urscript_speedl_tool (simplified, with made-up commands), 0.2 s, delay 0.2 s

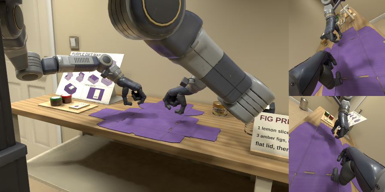R 123 278 877, -12 98 13, -67 -17 72, 13, tips 18 27 106, 17 65 108, 6 43 74, -10 40 66, -21 39 59. L -35 277 957, 17 98 -3, -98 17 12, 12, tips 17 -27 106, 18 -65 108, 6 -43 75, -10 -40 67, -21 -39 60. Base. Camera 329, 0 23 97, 100 -2 0

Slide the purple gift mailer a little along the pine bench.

right: speedl(in_tool([0.000, -0.006, 0.016, 0.00, 0.00, 0.00]), a=5)
right: rq_move(230)
right: set_thumb([-0.004, -0.035, 0.020])
right: set_index([-0.009, 0.047, 0.022])
right: set_middle([0.000, 0.002, 0.008])
right: set_ring([-0.002, 0.000, 0.008])
right: set_little([-0.001, -0.002, 0.008])
left: speedl(in_tool([0.000, 0.002, 0.017, 0.00, 0.00, 0.00]), a=5)
left: rq_move(240)
left: set_thumb([0.000, 0.000, 0.000])
left: set_index([0.000, 0.000, 0.000])
left: set_middle([0.000, 0.000, 0.000])
left: set_ring([0.000, 0.000, 0.000])
left: set_little([0.000, 0.000, 0.000])
set_base([0.000, 0.000, 0.00])
